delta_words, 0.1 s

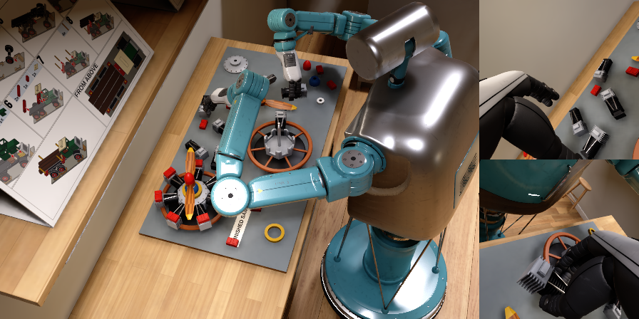R 73 1300 1206, 0 100 1, 11 1 -99, 27, tips 15 25 124, 21 66 125, 4 67 125. L -121 1212 1037, 0 100 0, 83 0 -56, 96, tips 15 12 123, 21 -106 124, 4 -106 125. Base. Camera 1427, -6 81 59, 100 7 0

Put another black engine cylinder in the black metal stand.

R right 4 up 4 near 63 tipnear 1 ccw 14 close 15t501519495i499488497m500494498 L right 0 B500500500
